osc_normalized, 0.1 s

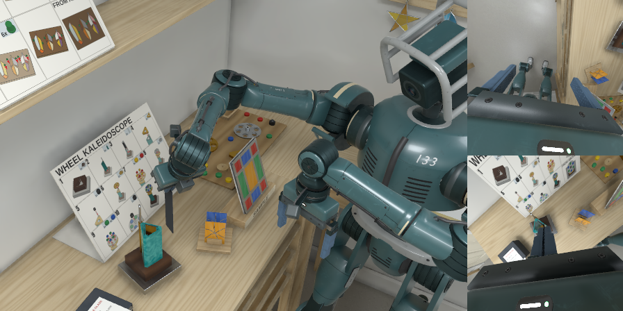R 520 -359 323, -10 -52 -85, -98 18 1, 1. L 416 -31 341, 0 0 -100, 0 -100 0, 110. Base. Camera 1119 415 1145, -58 -55 -60, -72 69 6

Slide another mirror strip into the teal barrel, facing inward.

[0.052, 0.052, 0.001, 0.005, -0.009, -0.121, 0.99, 0.000, 0.000, 0.000, 0.000, 0.000, 0.000, -1.00, 0.000, 0.000, 0.000]
